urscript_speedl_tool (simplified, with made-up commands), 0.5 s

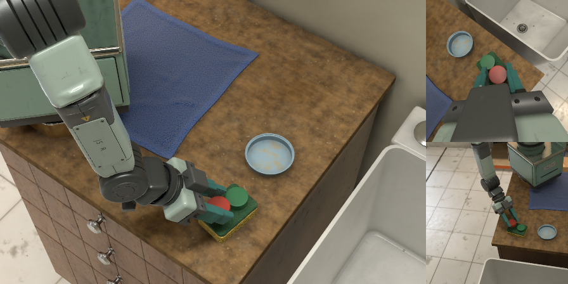R 1 1059 604, 66 73 16, 23 0 -97, 40. Camera 1137, -1 82 57, 100 1 0

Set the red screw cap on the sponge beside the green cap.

speedl(in_tool([-0.021, -0.002, 0.022, -0.10, 0.00, 0.11]), a=5)
rq_move(159)
